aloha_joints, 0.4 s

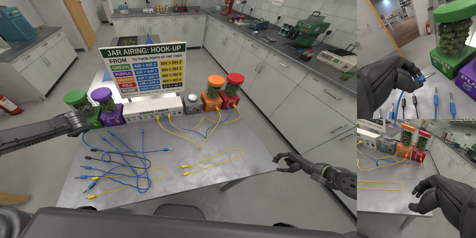R joints 63 111 -102 123 93 -12 14, 330 -402 141, 4 38 -93, 100 -9 0, 21, tips 12 22 104, 20 56 105, 5 56 105, -8 34 55, -18 33 50. L joints 82 82 -109 107 37 -75 146, 451 518 135, 37 2 -93, 9 -100 1, 8, tips 12 -30 104, 21 -50 105, 6 -51 105, -8 -36 47, -18 -35 42. Torso joints 836. Base. Head 4 50. Camera 128 5 652, 64 4 -77, 7 -100 0
[1.430, 1.432, -1.907, 1.866, 0.650, -1.306, 2.540, 0.10, 0.012, -0.030, 0.104, 0.021, -0.050, 0.105, 0.006, -0.051, 0.105, -0.008, -0.036, 0.047, -0.018, -0.035, 0.042, 1.099, 1.930, -1.779, 2.149, 1.621, -0.209, 0.240, 0.26, 0.012, 0.022, 0.104, 0.020, 0.056, 0.105, 0.005, 0.056, 0.105, -0.008, 0.034, 0.055, -0.018, 0.033, 0.050, 0.836, 0.000, 0.000, 0.000, 0.068, 0.873]

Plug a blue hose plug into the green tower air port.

[1.292, 1.242, -2.005, 1.409, 0.710, -1.055, 2.673, 0.00, 0.016, -0.057, 0.091, 0.018, -0.036, 0.099, 0.005, -0.037, 0.098, -0.008, -0.036, 0.047, -0.018, -0.035, 0.043, 1.099, 1.928, -1.781, 2.147, 1.622, -0.207, 0.239, 0.26, 0.012, 0.022, 0.104, 0.020, 0.056, 0.105, 0.005, 0.057, 0.105, -0.008, 0.034, 0.055, -0.018, 0.033, 0.050, 0.836, 0.000, 0.000, 0.000, 0.068, 0.873]
